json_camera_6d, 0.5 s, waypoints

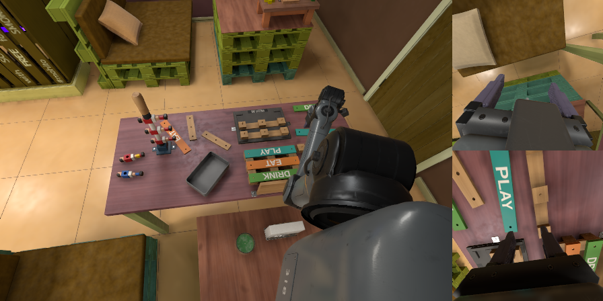R 371 -86 902, 0 49 87, 14 86 -49, 52. L -506 489 548, 0 49 87, 33 -82 47, 94. Base. Head -71 60. Camera 829, 0 -49 -87
{"right": {"position": [0.371, -0.086, 0.902], "rotation": [0.991, -0.118, 0.068, 0.136, 0.863, -0.486], "gripper": 0.052}, "left": {"position": [-0.506, 0.489, 0.548], "rotation": [-0.944, -0.287, 0.163, 0.330, -0.821, 0.465], "gripper": 0.094}, "base": [0.000, 0.000, 0.000], "head": [-1.235, 1.054]}

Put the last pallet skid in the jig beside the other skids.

{"right": {"position": [0.442, -0.055, 0.893], "rotation": [0.991, -0.119, 0.068, 0.137, 0.863, -0.487], "gripper": 0.052}, "left": {"position": [-0.506, 0.489, 0.548], "rotation": [-0.944, -0.287, 0.163, 0.330, -0.821, 0.466], "gripper": 0.094}, "base": [0.000, 0.000, 0.000], "head": [-1.235, 1.055]}
